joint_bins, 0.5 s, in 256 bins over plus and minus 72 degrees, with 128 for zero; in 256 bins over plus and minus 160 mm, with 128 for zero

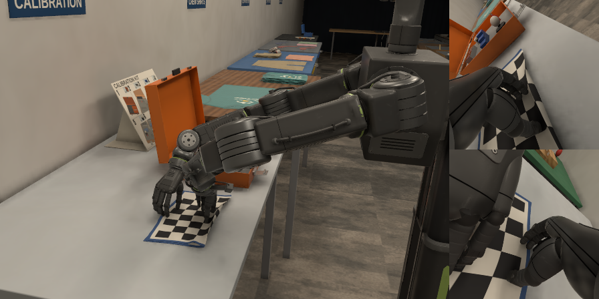R joints 65 9 -86 41 107 -46 -59, 605 1 814, 0 2 -100, 26 97 2, 46, tips 12 10 105, 18 69 105, 3 69 105, -11 69 102, -23 71 92. L joints 75 23 -112 79 110 -28 -46, 495 -5 813, 1 -2 -100, -9 100 -2, 46, tips 11 -10 104, 18 -69 105, 3 -69 105, -11 -69 102, -23 -71 91. Torso joints 761. Base. Camera 206 1101 1402, 21 -92 -32, -97 -23 4

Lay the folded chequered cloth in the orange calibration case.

128 128 128 127 128 128 128 91 128 132 128 128 124 128 128 124 128 128 124 128 128 125 128 128 128 128 128 128 128 128 121 128 124 128 128 132 128 128 132 128 128 132 128 128 133 128 128 128 128 128
